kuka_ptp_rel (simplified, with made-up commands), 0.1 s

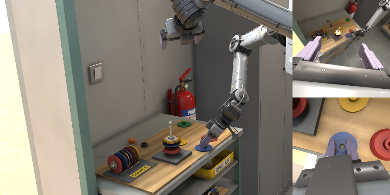R joints 30 71 -98 117 25 -58 92, 356 -375 36, 58 -24 -78, -38 -93 0, 27. L joints 110 46 -80 85 -64 51 -110, 537 119 613, -3 -84 -54, -100 -2 9, 94. Torso joints 758. Base. Camera 773 1343 835, -9 -95 -30, -99 12 -7

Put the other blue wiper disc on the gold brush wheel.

R: PTP_REL {A1 0.31, A2 1.37, A3 0.78, A4 1.94, A5 -1.28, A6 -0.70, A7 0.36}
R: GRIP(0.0)
